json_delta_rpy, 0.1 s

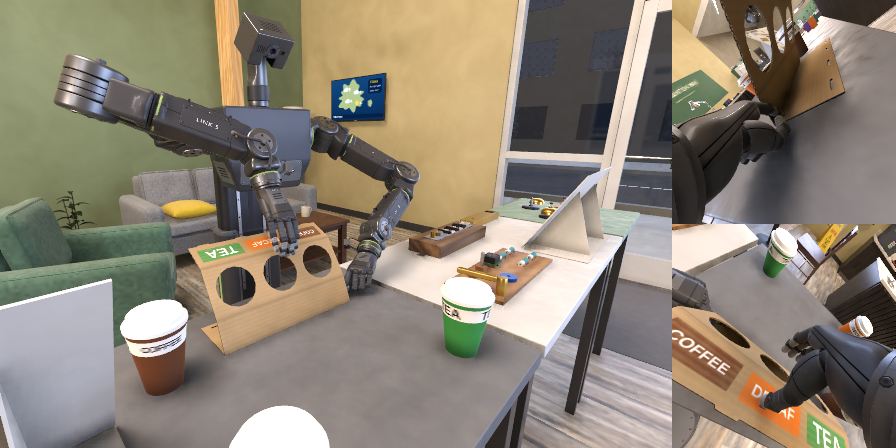R 417 -129 160, -22 -2 -98, 97 10 -22, 66, tips 13 0 104, 17 78 106, 4 79 105, -11 78 102, -23 78 91. L 444 50 -11, 18 -29 -94, -50 80 -34, 0, tips 27 -65 80, 24 -93 102, 5 -34 54, -8 -32 49, -18 -32 46. Base. Camera 1048 -441 387, -78 57 -26, 59 81 0

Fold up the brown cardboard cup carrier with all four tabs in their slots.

{"right": {"grip": 0.83}}
